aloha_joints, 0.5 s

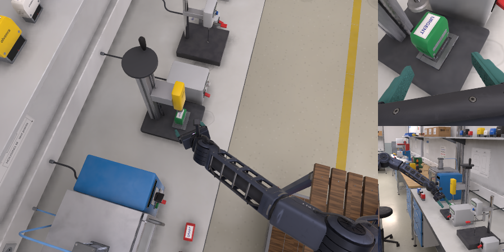R joints -117 57 -47 84 -4 19 61, 282 861 83, 58 48 -66, 64 -77 0, 98. Camera -131 709 1241, 34 12 -93, 28 -96 -2
[-2.047, 1.000, -0.826, 1.459, -0.062, 0.338, 1.065, 0.89]

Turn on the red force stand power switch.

[-1.764, 0.774, -0.500, 1.722, -0.286, -0.087, 0.724, 0.45]
